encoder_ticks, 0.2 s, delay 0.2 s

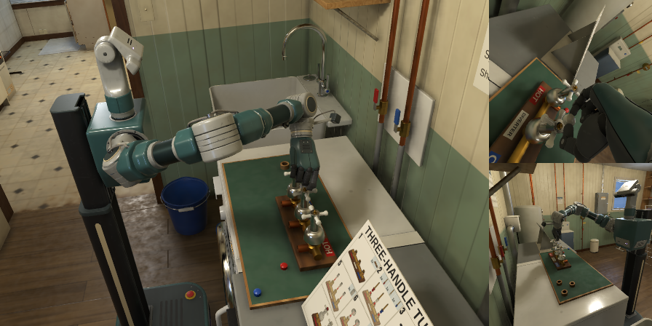R joints 123 33 -123 87 -85 109 -53, 546 -241 189, -15 0 -99, 3 -100 0, 7, tips 18 31 107, 18 61 108, 6 45 65, -10 42 58, -22 41 53. Torso joints 637. Base. Camera 296 -1163 903, 8 83 -55, 99 -13 -6
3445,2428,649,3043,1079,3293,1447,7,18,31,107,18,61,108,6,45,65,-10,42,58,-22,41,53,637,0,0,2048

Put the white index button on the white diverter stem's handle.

3446,2427,655,3064,1075,3287,1444,0,18,34,105,19,56,106,6,45,65,-11,42,58,-21,41,52,637,0,0,2048
